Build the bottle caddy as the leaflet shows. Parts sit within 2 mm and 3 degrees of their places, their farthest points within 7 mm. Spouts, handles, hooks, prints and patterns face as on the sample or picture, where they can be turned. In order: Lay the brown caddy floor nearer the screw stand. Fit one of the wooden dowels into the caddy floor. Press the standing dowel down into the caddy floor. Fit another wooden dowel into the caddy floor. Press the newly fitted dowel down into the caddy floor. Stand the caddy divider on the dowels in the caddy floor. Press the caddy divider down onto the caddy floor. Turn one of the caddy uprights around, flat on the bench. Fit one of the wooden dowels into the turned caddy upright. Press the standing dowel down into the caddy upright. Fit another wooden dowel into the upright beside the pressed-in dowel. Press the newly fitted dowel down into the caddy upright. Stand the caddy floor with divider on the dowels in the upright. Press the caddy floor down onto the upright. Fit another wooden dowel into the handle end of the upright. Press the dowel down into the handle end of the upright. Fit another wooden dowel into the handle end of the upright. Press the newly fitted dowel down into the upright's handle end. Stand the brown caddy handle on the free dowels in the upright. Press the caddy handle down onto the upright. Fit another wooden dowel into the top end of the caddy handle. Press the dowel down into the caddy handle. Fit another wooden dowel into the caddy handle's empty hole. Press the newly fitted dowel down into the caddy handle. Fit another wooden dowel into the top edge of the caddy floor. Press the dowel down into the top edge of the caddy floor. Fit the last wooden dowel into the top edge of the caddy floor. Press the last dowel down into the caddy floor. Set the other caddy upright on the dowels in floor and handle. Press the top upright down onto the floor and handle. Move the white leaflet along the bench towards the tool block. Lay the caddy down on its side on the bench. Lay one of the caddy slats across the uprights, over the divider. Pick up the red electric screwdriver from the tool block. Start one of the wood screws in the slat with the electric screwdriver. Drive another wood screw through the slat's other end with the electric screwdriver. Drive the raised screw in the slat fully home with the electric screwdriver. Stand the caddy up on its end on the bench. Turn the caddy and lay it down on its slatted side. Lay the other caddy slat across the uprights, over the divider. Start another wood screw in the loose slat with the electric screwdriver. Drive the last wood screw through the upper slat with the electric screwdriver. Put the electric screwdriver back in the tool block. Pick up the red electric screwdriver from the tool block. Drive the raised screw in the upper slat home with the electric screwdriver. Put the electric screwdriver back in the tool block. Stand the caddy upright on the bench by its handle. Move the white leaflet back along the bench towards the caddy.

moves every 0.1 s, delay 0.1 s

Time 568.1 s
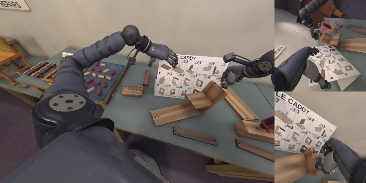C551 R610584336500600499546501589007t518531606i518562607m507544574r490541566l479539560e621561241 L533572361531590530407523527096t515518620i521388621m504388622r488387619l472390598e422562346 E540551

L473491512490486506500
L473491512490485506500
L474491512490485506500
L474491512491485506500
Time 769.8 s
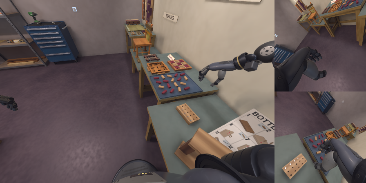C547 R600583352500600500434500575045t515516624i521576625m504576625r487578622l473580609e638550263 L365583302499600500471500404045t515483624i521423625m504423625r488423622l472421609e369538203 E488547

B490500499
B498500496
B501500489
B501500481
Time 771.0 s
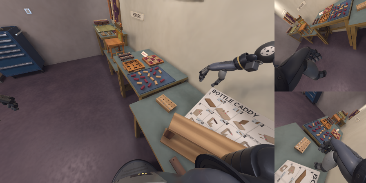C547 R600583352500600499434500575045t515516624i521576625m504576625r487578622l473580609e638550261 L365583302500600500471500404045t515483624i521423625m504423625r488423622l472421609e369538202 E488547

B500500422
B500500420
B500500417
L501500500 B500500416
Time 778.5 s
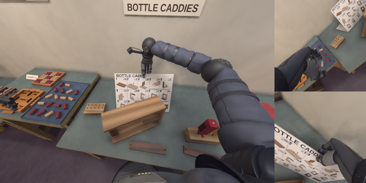C547 R514598387499595469502531595001t515537625i521553625m504552626r487552623l472554610e579551330 L365583301500600500471500404045t515483624i521423625m504423625r488423622l472421609e369538201 E488547

Rt502520492i499487496m500496497r501495498l501498499
Rt502521491r501495498
R500499499r501496498
R500498496r501496498
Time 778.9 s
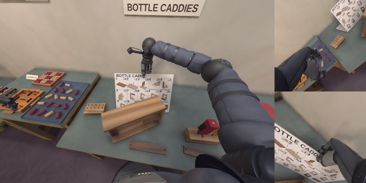C547 R514599386499595469502531595000t515538624i522551626m504552624r487551623l472554609e579551330 L365583301500600500471500404045t515483624i521423625m504423625r488423622l472421609e369538201 E488547

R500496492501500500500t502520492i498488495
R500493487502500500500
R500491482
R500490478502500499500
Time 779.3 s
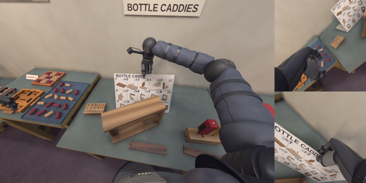C547 R514596381499596471502529596000t515538624i523550626m504551624r487551622l472553609e583550329 L365583301500600500471499404045t515483624i521423625m504423625r488423622l472421609e369538201 E488547

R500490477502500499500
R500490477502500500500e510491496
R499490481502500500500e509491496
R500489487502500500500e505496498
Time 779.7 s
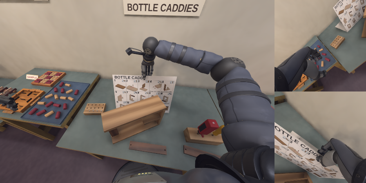C547 R513592372499597475502525597000t515538624i523551626m504551624r487551622l472553609e587547327 L365583301500600500471500404045t515483624i521423625m504423625r488423622l472421609e369538201 E488547

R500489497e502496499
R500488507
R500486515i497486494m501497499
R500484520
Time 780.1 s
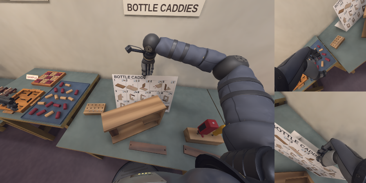C547 R514587374499597475502525597000t515538624i523551626m504551624r487550622l472553609e586546327 L365583301500600500471499404045t515483624i521423625m504423625r488423622l472421609e369538201 E488547

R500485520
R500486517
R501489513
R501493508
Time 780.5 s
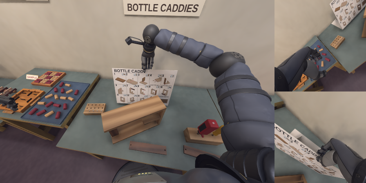C547 R514582382499597475502525597000t516538624i523551626m504551625r487550622l472553609e582544329 L365583301500600500471500404045t515483624i521423625m504423625r488423622l472421609e369538201 E488547

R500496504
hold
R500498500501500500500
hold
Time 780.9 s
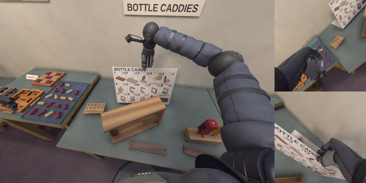C547 R514581383500597476502524597000t516538624i523551626m504551625r487550622l472553609e582543329 L365583301500600500471500404045t515483624i521423625m504423625r488423622l472421609e369538201 E488547

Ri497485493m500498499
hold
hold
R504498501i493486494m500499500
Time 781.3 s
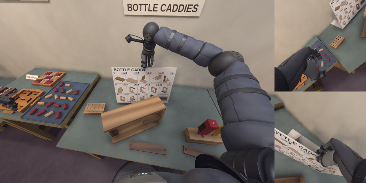C547 R514581383500597476502524597000t516537624i527548625m504551624r487551622l472553609e582543329 L365583301500600500471499404045t515483624i521423625m504423625r488423622l472421609e369538201 E488547

R510497503
R519496506i496486494r501494497
R527495508i502488496m500498499
R535494509500501500500t505521492m500496497r501497499
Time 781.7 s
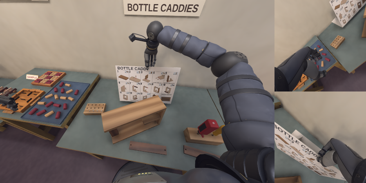C547 R521580385499597476502524597000t513538624i517551625m504551625r488548621l472553609e586543327 L365583301500600500471500404045t515483624i521423625m504423625r488423622l472421609e369538201 E488547

R540493508i503487495m500496498r500499500e524497489
R542493506500502500500
R542494503500502500500
R543495500500503500500t503520493i499487495m500498499
